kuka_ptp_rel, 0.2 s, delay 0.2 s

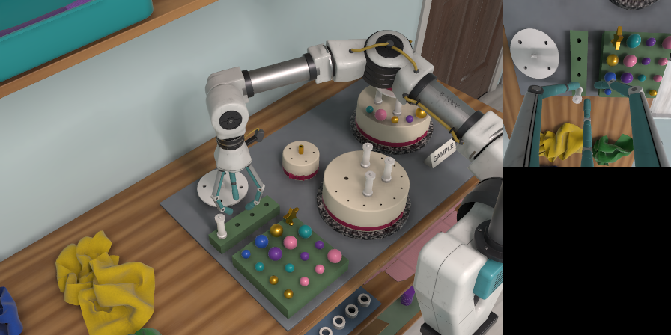R joints 112 4 -105 70 -68 84 91, 540 132 152, -2 -1 -100, -88 47 1, 36, tips 0 -24 200, 21 12 199, -21 12 200. Torso joints 313. Camera -177 645 1158, 56 -44 -71, -65 -76 -4

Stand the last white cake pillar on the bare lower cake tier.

PTP_REL {A1 -0.48, A2 -0.90, A3 -0.13, A4 -1.45, A5 -0.08, A6 -0.04, A7 -0.51}
GRIP(35.4)
